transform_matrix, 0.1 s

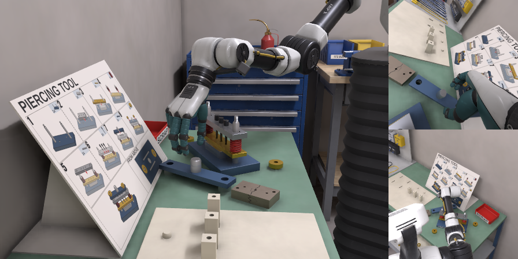R 658 -347 945, -1 1 -100, 100 0 -1, 52, tips 15 13 124, 23 81 126, 6 81 125, -10 40 66, -22 39 59. Base. Camera 1341 159 1263, -77 -56 -31, -58 81 -2
matrix: -0.004 1.000 -0.005 0.658 1.000 0.004 0.008 -0.347 0.008 -0.005 -1.000 0.945; gripper: 0.052; thumb: 0.015 0.013 0.124; index: 0.023 0.081 0.126; middle: 0.006 0.081 0.125; ring: -0.010 0.040 0.066; little: -0.022 0.039 0.059
base: 0.000 0.000 0.000

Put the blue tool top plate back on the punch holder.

matrix: -0.003 1.000 -0.002 0.665 1.000 0.003 0.007 -0.330 0.007 -0.002 -1.000 0.934; gripper: 0.053; thumb: 0.014 0.012 0.125; middle: 0.006 0.081 0.126
